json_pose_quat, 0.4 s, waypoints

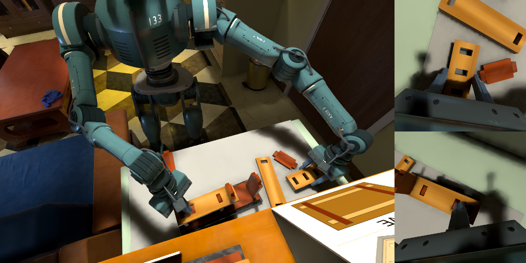R 590 95 137, 28 33 -90, 77 -64 1, 0. L 495 547 36, 8 -27 -96, -96 -27 -1, 56. Base. Camera 710 155 705, -57 -1 -82, 8 99 -7
{"right": {"position": [0.590, 0.095, 0.137], "rotation": [0.092, -0.881, -0.417, -0.202], "gripper": 0.000}, "left": {"position": [0.495, 0.547, 0.036], "rotation": [0.083, 0.789, -0.598, 0.114], "gripper": 0.056}, "base": [0.000, 0.000, 0.000]}

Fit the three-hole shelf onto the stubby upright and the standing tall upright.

{"right": {"position": [0.589, 0.094, 0.127], "rotation": [0.091, -0.883, -0.417, -0.196]}, "left": {"position": [0.496, 0.542, 0.114], "rotation": [0.085, 0.789, -0.598, 0.113], "gripper": 0.046}}
